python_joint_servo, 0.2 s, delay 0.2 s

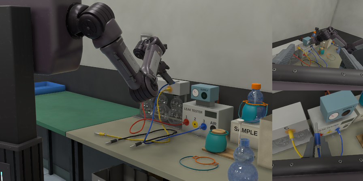R joints 26 22 -11 102 -69 -95 111, 592 -282 256, 55 -41 -72, -59 -81 2, 12. L joints 29 67 -17 108 -42 48 -109, 493 159 478, 15 -99 -7, -98 -16 13, 110. Torso joints 811. Base. Camera -958 -907 522, 87 45 -18, 46 -89 0
right.servo_j([0.447, 0.380, -0.192, 1.781, -1.196, -1.665, 1.935])
right.gripper.move(0.012)
left.servo_j([0.511, 1.175, -0.296, 1.889, -0.738, 0.829, -1.899])
left.gripper.move(0.110)
torso.move(0.811)
base.move(0.000, 0.000, 0.000)

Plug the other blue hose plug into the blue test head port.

right.servo_j([0.577, 0.182, -0.321, 1.683, -1.104, -1.796, 1.856])
right.gripper.move(0.000)
left.servo_j([0.510, 1.175, -0.295, 1.891, -0.738, 0.829, -1.897])
